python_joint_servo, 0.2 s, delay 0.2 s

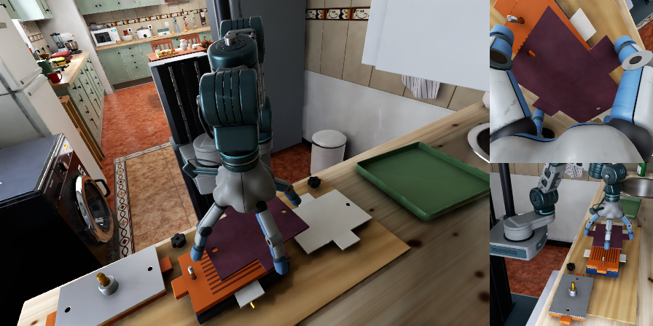R joints -53 84 21 81 0 78 -124, 518 -76 117, 0 0 -100, -5 100 0, 160, tips 0 -112 145, 96 0 154, 0 112 145, -96 0 154. Torso joints 583. Base. Camera 798 -184 484, -76 31 -58, 45 89 -11
arm.servo_j([-0.933, 1.459, 0.361, 1.416, 0.008, 1.359, -2.159])
arm.gripper.move(0.160)
arm.move_thumb(0.000, -0.112, 0.145)
arm.move_index(0.096, 0.000, 0.154)
arm.move_middle(0.000, 0.112, 0.145)
arm.move_ring(-0.096, 0.000, 0.154)
torso.move(0.583)
base.move(0.000, 0.000, 0.000)

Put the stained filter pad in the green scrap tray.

arm.servo_j([-1.138, 1.398, 0.326, 1.463, -0.006, 1.351, -1.977])
arm.move_index(0.081, 0.000, 0.159)
arm.move_ring(-0.082, 0.000, 0.159)
torso.move(0.584)
